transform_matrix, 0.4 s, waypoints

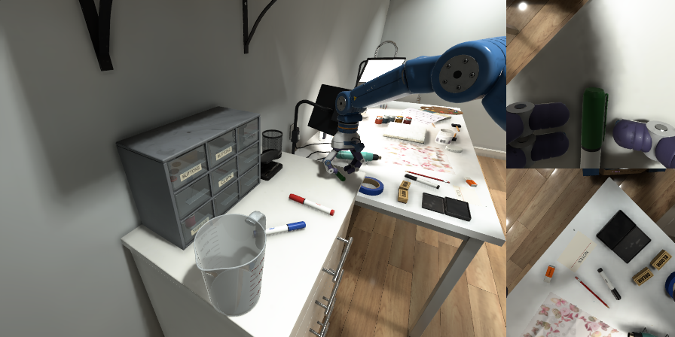R 547 -225 252, 0 0 -100, 0 100 0, 126, tips 0 -75 146, 12 74 147, -12 74 147. L 653 306 22, -9 0 -100, 3 100 0, 29, tips 0 24 130, 12 -23 131, -12 -23 131. Camera 38 734 438, 85 -17 -50, -20 -98 -1
right matrix: -1.000 0.000 -0.003 0.547 0.000 1.000 0.000 -0.225 0.003 0.000 -1.000 0.252; gripper: 0.126; thumb: 0.000 -0.075 0.146; index: 0.012 0.074 0.147; middle: -0.012 0.074 0.147
left matrix: -0.995 0.030 -0.093 0.653 0.030 1.000 0.003 0.306 0.093 0.000 -0.996 0.022; gripper: 0.029; thumb: 0.000 0.024 0.130; index: 0.012 -0.023 0.131; middle: -0.012 -0.023 0.131

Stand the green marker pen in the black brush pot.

right matrix: -1.000 0.000 -0.002 0.547 0.000 1.000 0.000 -0.225 0.002 0.000 -1.000 0.252
left matrix: -0.995 0.030 -0.092 0.653 0.030 1.000 0.003 0.306 0.092 0.000 -0.996 -0.004; thumb: 0.000 0.024 0.129; index: 0.012 -0.022 0.130; middle: -0.012 -0.022 0.130
